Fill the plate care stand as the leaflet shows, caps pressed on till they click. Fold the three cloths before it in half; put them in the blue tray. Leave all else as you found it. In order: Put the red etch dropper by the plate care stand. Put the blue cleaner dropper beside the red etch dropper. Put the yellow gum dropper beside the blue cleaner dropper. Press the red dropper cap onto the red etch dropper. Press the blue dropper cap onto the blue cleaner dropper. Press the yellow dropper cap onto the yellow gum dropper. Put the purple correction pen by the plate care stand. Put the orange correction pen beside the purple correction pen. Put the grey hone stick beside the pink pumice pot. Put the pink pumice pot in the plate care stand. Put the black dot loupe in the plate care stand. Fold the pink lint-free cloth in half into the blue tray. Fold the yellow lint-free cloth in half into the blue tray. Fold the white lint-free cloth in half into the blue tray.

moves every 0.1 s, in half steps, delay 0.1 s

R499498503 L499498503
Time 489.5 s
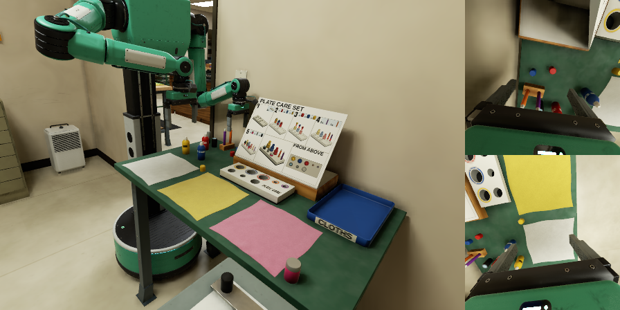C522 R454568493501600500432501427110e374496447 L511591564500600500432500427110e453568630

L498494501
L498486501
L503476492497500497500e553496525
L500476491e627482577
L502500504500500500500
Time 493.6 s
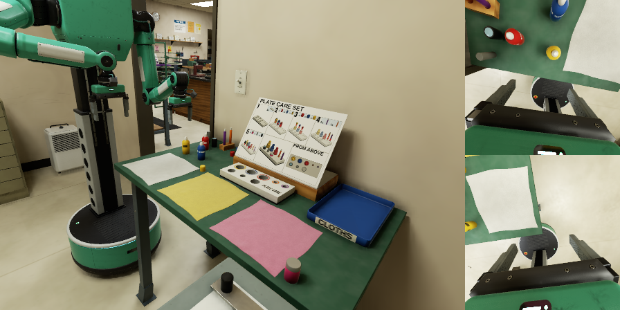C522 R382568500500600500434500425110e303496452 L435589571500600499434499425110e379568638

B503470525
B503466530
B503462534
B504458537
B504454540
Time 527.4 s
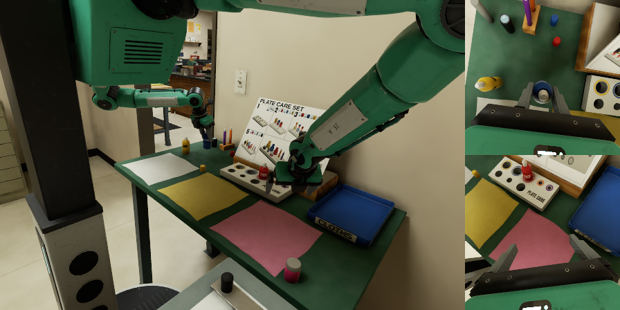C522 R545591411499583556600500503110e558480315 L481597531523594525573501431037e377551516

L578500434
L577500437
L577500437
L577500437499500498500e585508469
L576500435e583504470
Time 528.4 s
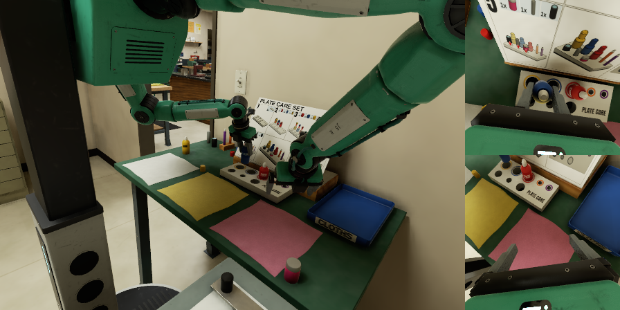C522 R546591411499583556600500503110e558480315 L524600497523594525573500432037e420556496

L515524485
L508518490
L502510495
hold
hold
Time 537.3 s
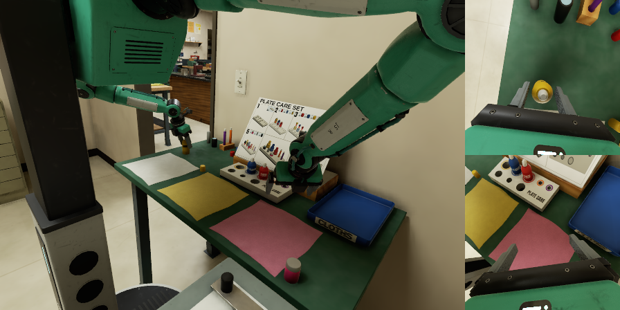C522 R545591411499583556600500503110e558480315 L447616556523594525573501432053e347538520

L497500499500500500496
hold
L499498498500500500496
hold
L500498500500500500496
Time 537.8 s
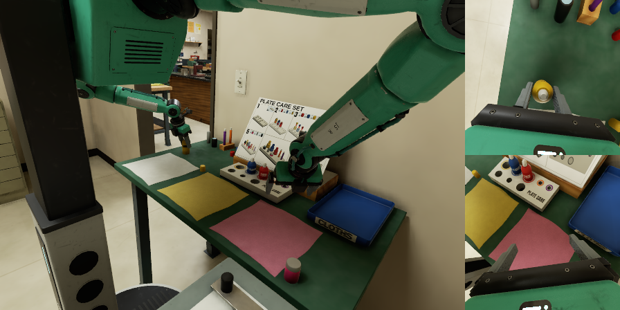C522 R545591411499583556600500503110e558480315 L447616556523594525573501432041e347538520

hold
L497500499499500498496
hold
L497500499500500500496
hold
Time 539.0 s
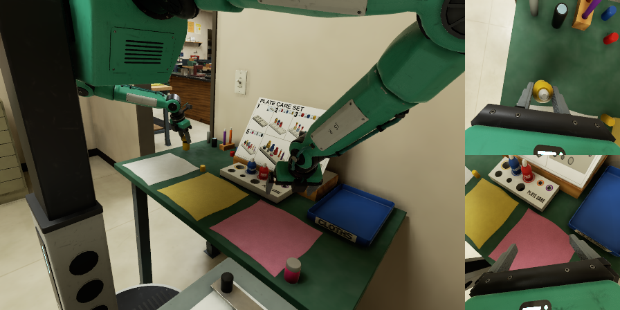C522 R545591411499583556600500503110e558480315 L448605555523594525573500432037e346536522

L545440464
L570474447
L580494440
L580500438
L580500438
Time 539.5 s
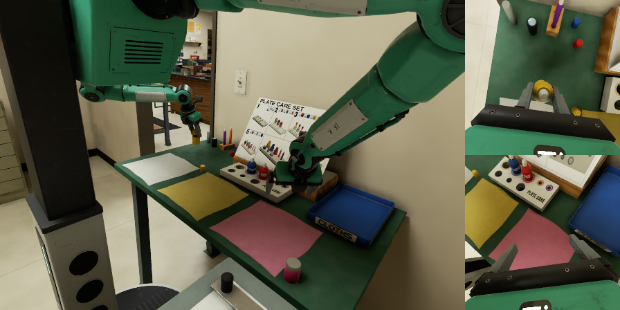C522 R546591411499583556600500503110e558480315 L466598542523594525573500432037e360544520

L580498438e582536483
L580500438
L580502440
L580500440
L580500438
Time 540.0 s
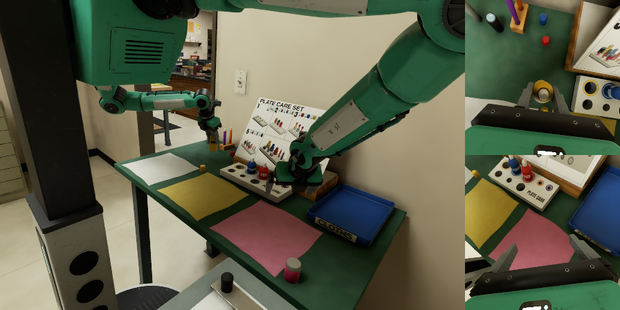C522 R546591411499583556600500503110e558480315 L489598526523594525573500432037e383553514

L580500438
L576500440e584510473
L575502442
L573508443
L553518457
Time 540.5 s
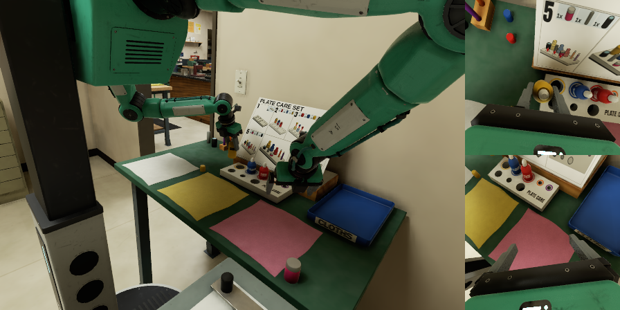C522 R546591411499583556600500503110e558480315 L509599511523594525573500432037e401556507

L530526474
L515526485499502498500
L506520489
L501510493
hold
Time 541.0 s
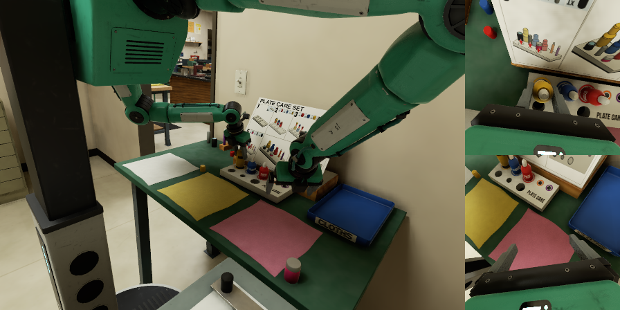C522 R545591411499583556600500503110e558480315 L516606505523594525572500431037e410557501

hold
hold
L498502501
L498508501
L497510499
L497512499
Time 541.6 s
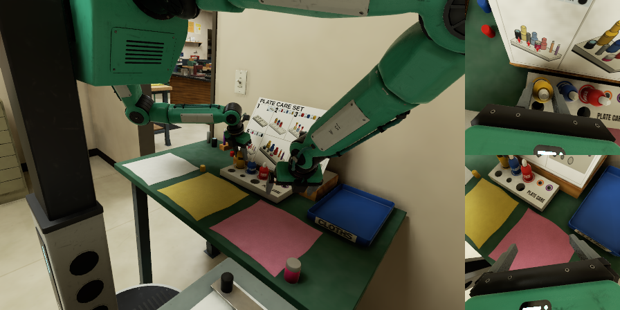C522 R546591411498583556600500503110e558480315 L516607505523594525572500431037e410558500

L497514499
L498518501
L498520501
L497518499
L496516500
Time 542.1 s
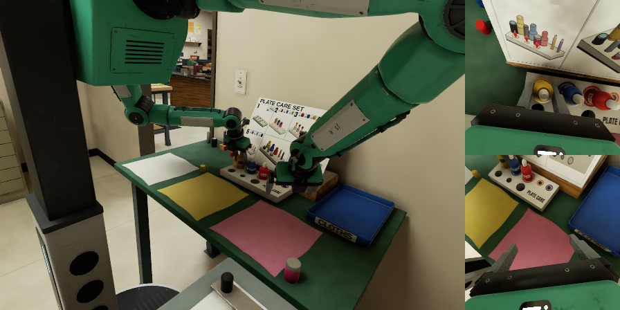C522 R546591411498583556600500503110e558480315 L517612505523594525572500431037e411558499

L496512500
hold
hold
hold
L497502499
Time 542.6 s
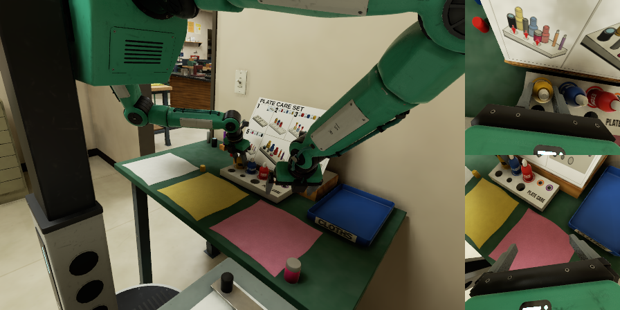C522 R545591411499583556600500503110e558480315 L516613504524594525572500431037e410558499

L497500499501500502513
L497498499
hold
hold
hold
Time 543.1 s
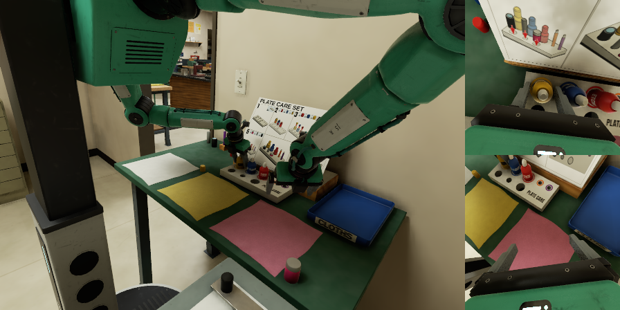C522 R546591411499583556600500503110e558480315 L517613504523594525572501431050e411558499

hold
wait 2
L487480490e494498507
L477460482
L464444479
L456440485
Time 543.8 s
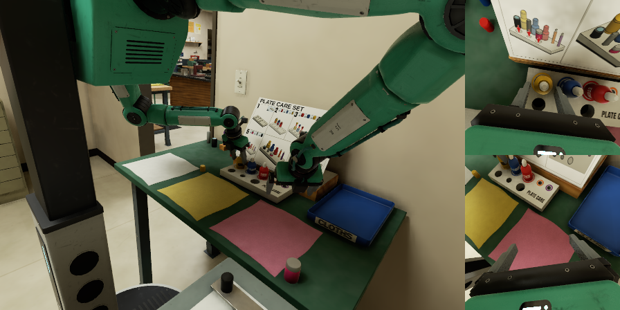C522 R546591411498583556600500503110e558480315 L512606501523594525572501431050e407559500

L446454517
L440474551
L436486572498498501500e441486544
L437492581e442482546
L443496583e444480542
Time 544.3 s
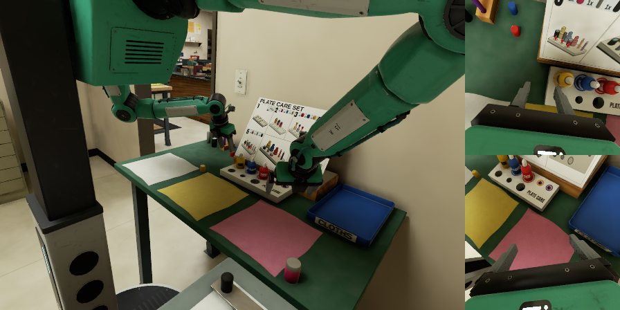C522 R546591411498583556600500503110e558480315 L499599512523594525573500432050e395557506

L449500582e451478537
L474510584e475480531
L500518588502500499497e501482528
L524526583e530486522
L541532578e549488517
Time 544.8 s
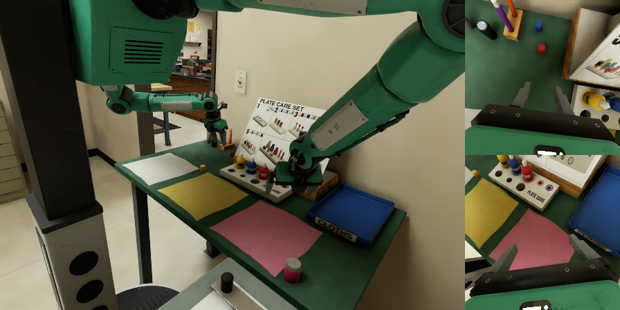C522 R545591411499583556600500503110e558480315 L493603538523594525573500432047e387551517

L546530569
L541526563
L533520549
L523514536
L511506519
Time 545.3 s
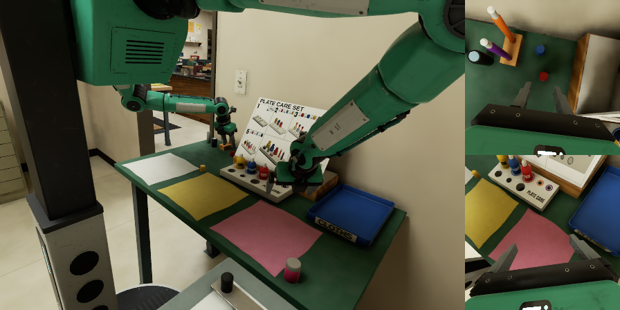C522 R546591411498583556600500503110e558480315 L504610553523594525573500431047e400549520

hold
hold
hold
L503510501500500500497
L507522506
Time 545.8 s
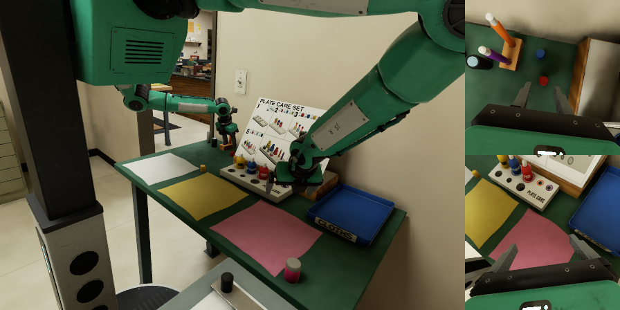C522 R545591411499583556600500503110e558480315 L504611554523594525573500431047e401548520

L510530507
L508534507
L505534506499498498500
L504530505
L502526504500500500500
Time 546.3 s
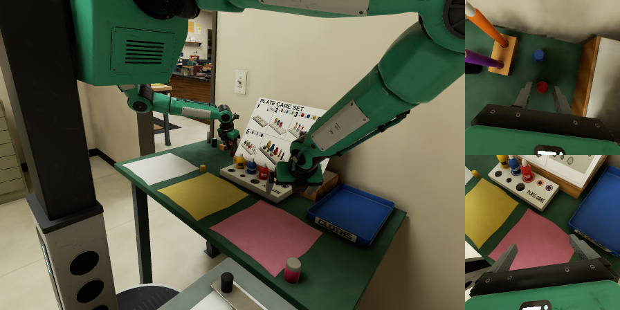C522 R546591411498583556600500503110e558480315 L507620556523594525573500432044e405549518

L499518503
L498508501
hold
hold
L497498499500500500460
L497498499500500500460
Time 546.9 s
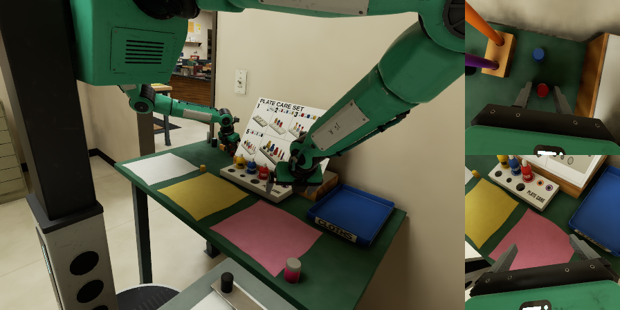C522 R546591411498583556600500503110e558480315 L507623556523594525573500432044e408549517

L497498499500500500460
L498498501500500500477
hold
L497498499
hold
hold
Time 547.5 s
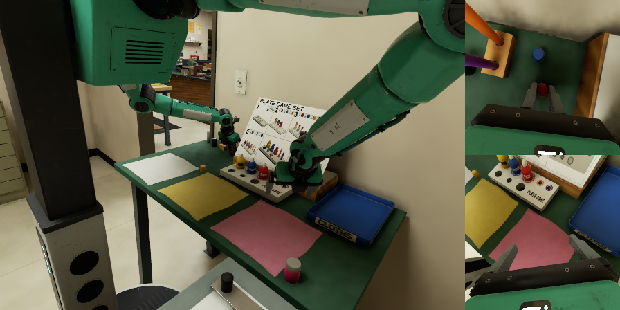C522 R546591411498583556600500503110e558480315 L507623556523594525573500432023e408549517

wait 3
L494472496
L487444490
L476428476e460496518
L465424461
L454430446
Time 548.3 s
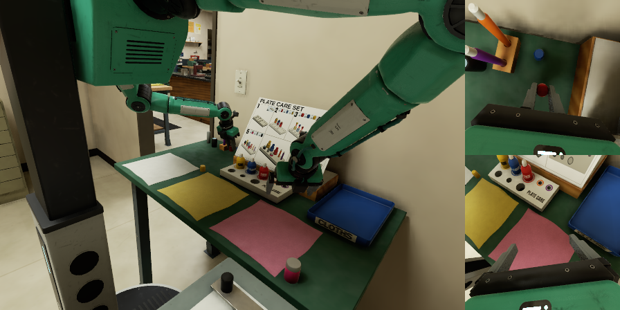C522 R546591411498583556600500503110e558480315 L504611552523594525573500432023e399549520

L447442436
L447446430
L452448427
L476456423
L507468418
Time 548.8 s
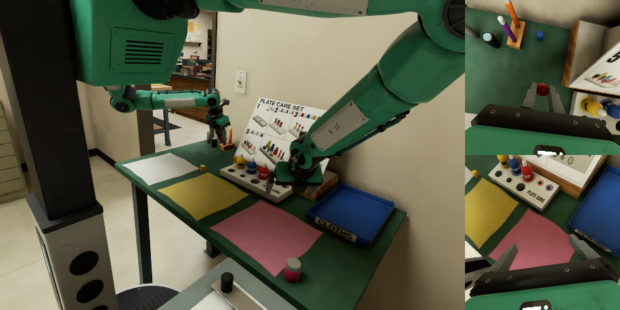C522 R545591411498583556600500503110e558480315 L493597536523594525573500432023e387551518

L541482420e550514475
L562494424e571512473
L571498429
L572500431
L572498431
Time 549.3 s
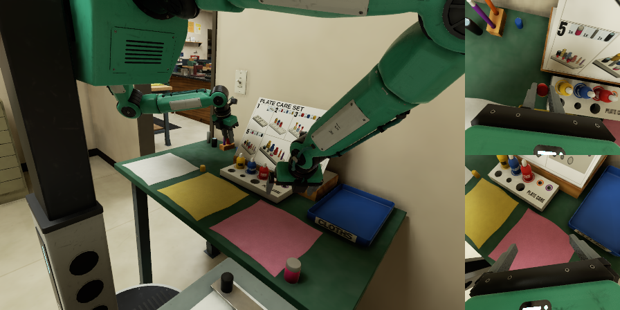C522 R546591411498583556600500503110e558480315 L506593514523594525573501432023e404555508

L570498431
L570498431
L572496431499502498500e577492461
L571498429e576488459
L567500435e573486457
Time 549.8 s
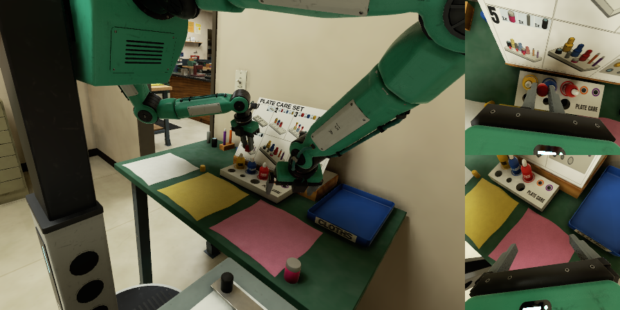C522 R546591411499583556600500503110e558480315 L525592496523594525573500432023e421555499

L554508445e557488461
L539516460
L524516476
L511514486
L503508492
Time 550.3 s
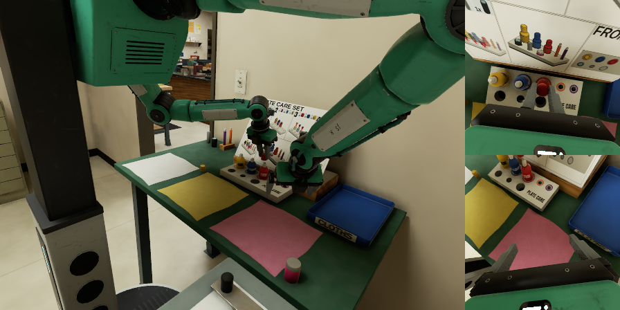C522 R546591411498583556600500503110e558480315 L539596484523594525573500431023e435552490

L498502496
L497498499
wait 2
L497500499
L497504499
L497510499
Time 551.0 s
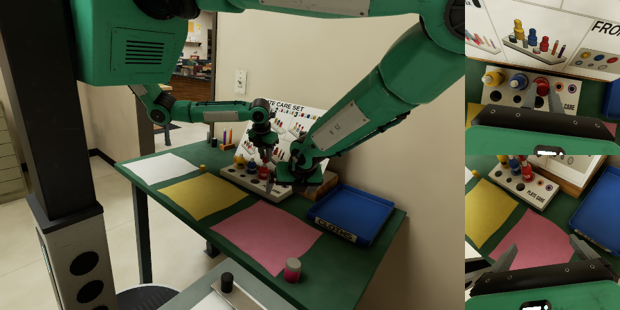C522 R546591411498583556600500503110e558480315 L540597482523594525573500431023e436552488

L497514499
L497514499
L497512499
L498512501
L498510501
